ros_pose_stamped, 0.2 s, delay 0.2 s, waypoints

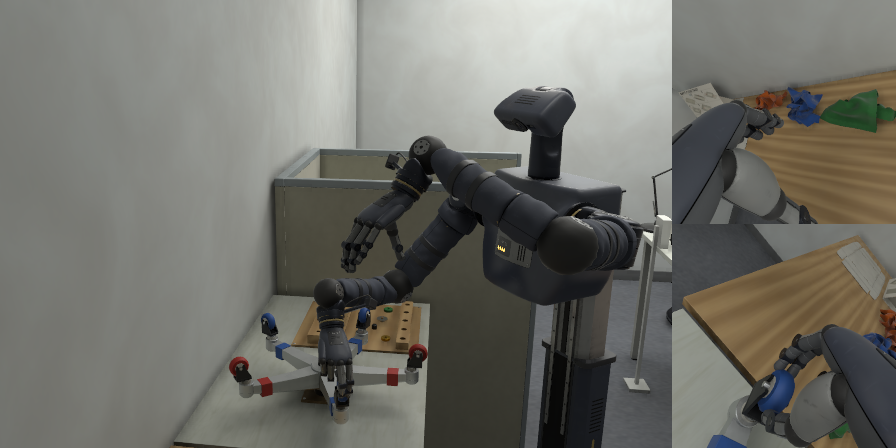R 514 -106 902, 0 1 -100, 28 96 1, 41, tips 15 18 124, 24 74 125, 7 74 125, -10 43 56, -22 42 51. L 547 96 1279, 0 0 -100, -100 0 0, 96, tips 15 12 123, 21 -106 124, 4 -106 125, -13 -107 122, -28 -104 102. Base. Camera 1134 1150 1672, -42 -87 -26, -90 43 0
right_pose: {position: {x: 0.5144, y: -0.1063, z: 0.9023}, orientation: {x: 0.139, y: 0.990, z: 0.003, w: 0.001}}
right_gripper: {position: 0.0406}
right_thumb: {thumb_x: 0.0148, thumb_y: 0.0180, thumb_z: 0.1238}
right_index: {index_x: 0.0241, index_y: 0.0736, index_z: 0.1249}
right_middle: {middle_x: 0.0065, middle_y: 0.0737, middle_z: 0.1245}
right_ring: {ring_x: -0.0099, ring_y: 0.0431, ring_z: 0.0561}
right_little: {little_x: -0.0219, little_y: 0.0420, little_z: 0.0506}
left_pose: {position: {x: 0.5468, y: 0.0957, z: 1.2794}, orientation: {x: 0.707, y: -0.707, z: 0.000, w: 0.001}}
left_gripper: {position: 0.0960}
left_thumb: {thumb_x: 0.0151, thumb_y: 0.0120, thumb_z: 0.1231}
left_index: {index_x: 0.0211, index_y: -0.1057, index_z: 0.1242}
left_middle: {middle_x: 0.0040, middle_y: -0.1062, middle_z: 0.1253}
left_ring: {ring_x: -0.0125, ring_y: -0.1069, ring_z: 0.1215}
left_little: {little_x: -0.0281, little_y: -0.1044, little_z: 0.1022}
base: {forward: 0.0000, left: 0.0000, turn_left: 0.000}

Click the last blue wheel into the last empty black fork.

right_pose: {position: {x: 0.5136, y: -0.1074, z: 0.9103}, orientation: {x: 0.145, y: 0.989, z: 0.000, w: -0.001}}
right_gripper: {position: 0.0260}
right_thumb: {thumb_x: 0.0179, thumb_y: 0.0484, thumb_z: 0.1152}
right_index: {index_x: 0.0218, index_y: 0.0588, index_z: 0.1213}
right_middle: {middle_x: 0.0058, middle_y: 0.0587, middle_z: 0.1199}
right_ring: {ring_x: -0.0100, ring_y: 0.0433, ring_z: 0.0561}
right_little: {little_x: -0.0216, little_y: 0.0421, little_z: 0.0505}
left_pose: {position: {x: 0.5459, y: 0.0956, z: 1.2796}, orientation: {x: 0.707, y: -0.707, z: 0.000, w: 0.000}}
